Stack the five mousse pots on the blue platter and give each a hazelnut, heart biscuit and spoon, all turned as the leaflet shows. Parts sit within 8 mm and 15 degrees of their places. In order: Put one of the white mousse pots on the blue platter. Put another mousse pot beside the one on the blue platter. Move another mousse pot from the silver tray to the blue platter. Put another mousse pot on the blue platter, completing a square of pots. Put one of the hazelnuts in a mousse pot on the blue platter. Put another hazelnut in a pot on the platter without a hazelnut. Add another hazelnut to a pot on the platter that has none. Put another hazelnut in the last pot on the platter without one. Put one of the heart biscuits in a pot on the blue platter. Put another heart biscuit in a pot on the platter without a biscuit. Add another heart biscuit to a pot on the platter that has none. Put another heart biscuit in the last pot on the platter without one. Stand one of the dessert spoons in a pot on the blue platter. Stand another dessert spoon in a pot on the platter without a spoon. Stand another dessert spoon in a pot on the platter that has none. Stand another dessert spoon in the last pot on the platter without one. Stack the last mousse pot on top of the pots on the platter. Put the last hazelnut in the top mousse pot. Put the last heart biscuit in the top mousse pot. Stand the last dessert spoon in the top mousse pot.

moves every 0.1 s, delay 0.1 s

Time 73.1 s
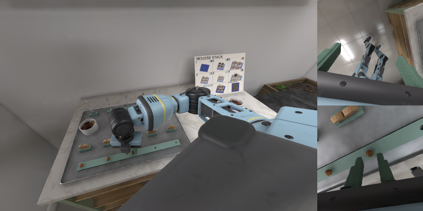C542 R470624307500600500600500503028e541571338 L402551218500600500536500593110e382528151 E461542

R501512501
R501512501
R500509500
R500505500
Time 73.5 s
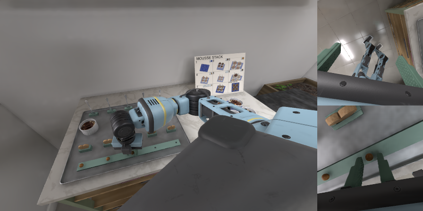C542 R471628307500600500600500503028e542574338 L402551218500600500536500593110e382528151 E461542

hold
hold
R500500500500500500483
hold
hold
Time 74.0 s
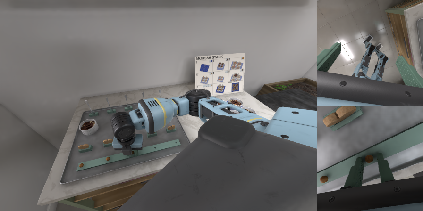C542 R471629307500600500600500503021e542574338 L402551218500600500536500593110e382528151 E461542

hold
hold
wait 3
R500494500
R501488500
